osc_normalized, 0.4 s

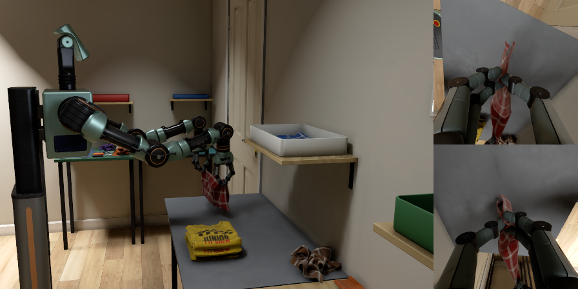R 676 -129 943, 8 11 -99, -99 11 -7, 0, tips 0 -8 145, 12 4 146, -12 4 147. L 677 132 942, 7 -11 -99, 99 11 6, 0, tips 0 1 144, 12 -14 143, -12 -7 148. Base. Camera 7 -1640 1413, 38 91 -18, 92 -39 1

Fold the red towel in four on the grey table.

[0.000, 0.000, 0.000, 0.000, 0.000, 0.000, 1.00, 0.000, 0.000, 0.000, 0.000, 0.000, 0.000, 0.000, 0.000, 0.000, 0.000, 0.000, 0.000, 0.000, 0.000, 0.000, 1.00, 0.000, 0.000, 0.000, 0.000, 0.000, 0.000, 0.000, 0.000, 0.000, 0.000, 0.000, 0.000]
